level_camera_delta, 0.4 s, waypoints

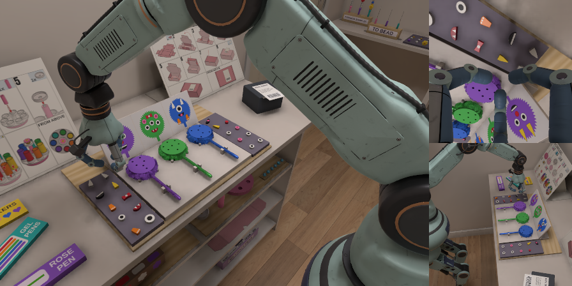R -238 501 534, 1 100 -1, -72 1 70, 25, tips 0 -21 132, 18 10 132, -18 10 132. Base. Camera 606, 3 62 78, 100 -4 0

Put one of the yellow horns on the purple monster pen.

R500566500501500501501t500500500i500500500m500500500 B500500500
